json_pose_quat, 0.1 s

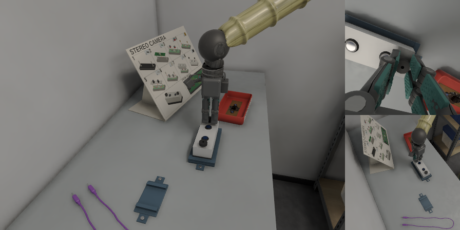R 799 -183 83, 0 0 -100, 24 -97 0, 20. Camera 609 433 498, 40 -74 -54, -89 -45 -5
{"arm": {"position": [0.799, -0.183, 0.083], "rotation": [0.002, 0.993, 0.122, 0.002], "gripper": 0.020}}

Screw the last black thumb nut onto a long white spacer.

{"arm": {"position": [0.799, -0.183, 0.082], "rotation": [0.002, 0.994, -0.113, 0.001], "gripper": 0.016}}
